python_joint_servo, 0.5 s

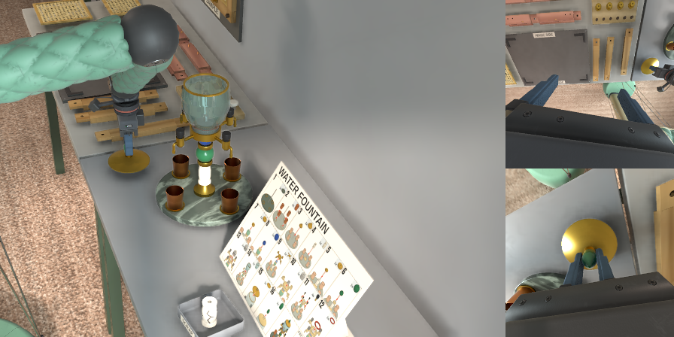R joints 106 -4 -125 109 -85 51 99, 530 218 71, 0 0 -100, -13 99 0, 24. L joints -30 87 58 115 100 -116 25, 519 636 477, 0 0 -100, 0 -100 0, 110. Torso joints 720. Base. Camera 631 -1426 1185, 12 80 -58, 99 -11 5
right.servo_j([1.844, -0.066, -2.183, 1.900, -1.488, 0.890, 1.725])
right.gripper.move(0.024)
left.servo_j([-0.519, 1.524, 1.010, 2.004, 1.742, -2.028, 0.438])
left.gripper.move(0.110)
torso.move(0.720)
base.move(0.000, 0.000, 0.000)

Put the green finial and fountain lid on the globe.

right.servo_j([1.959, 0.051, -2.058, 1.940, -1.338, 1.013, 1.401])
right.gripper.move(0.000)
left.servo_j([-0.518, 1.525, 1.010, 2.003, 1.743, -2.028, 0.438])
